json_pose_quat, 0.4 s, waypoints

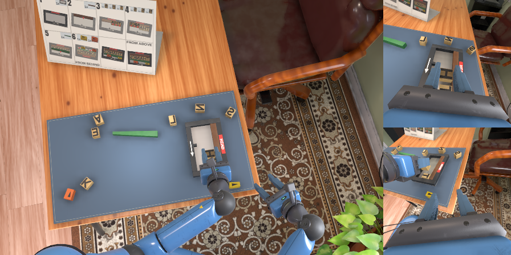R 490 -172 850, 53 63 -57, 76 -65 0, 46. L 547 26 829, 77 36 -53, 42 -91 -1, 33. Base. Camera 170 -10 2211, 31 8 -95, 27 -96 0
{"right": {"position": [0.490, -0.172, 0.850], "rotation": [0.195, -0.805, -0.372, -0.419], "gripper": 0.046}, "left": {"position": [0.547, 0.026, 0.829], "rotation": [0.107, -0.854, -0.184, -0.474], "gripper": 0.033}, "base": [0.000, 0.000, 0.000]}

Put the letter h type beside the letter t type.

{"left": {"position": [0.548, 0.023, 0.823], "rotation": [0.105, -0.855, -0.184, -0.474], "gripper": 0.029}}
